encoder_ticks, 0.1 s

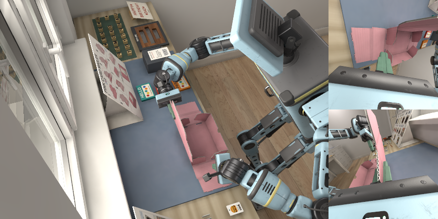R joints 77 40 -51 90 -46 55 -71, 544 -82 146, 1 99 -14, 100 -2 -9, 2. L joints 91 61 -62 116 -81 69 40, 465 192 114, 5 -57 -82, -16 -81 56, 0. Torso joints 358. Base. Camera 812 767 1326, -15 -60 -79, -95 30 -4
2923,2506,1470,3069,1521,2674,1240,2,3084,2741,1341,3368,1123,2829,2503,0,358,0,0,2048

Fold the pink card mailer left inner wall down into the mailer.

2921,2505,1469,3067,1519,2674,1238,0,3033,2798,1354,3269,1247,2828,2367,0,358,0,0,2048
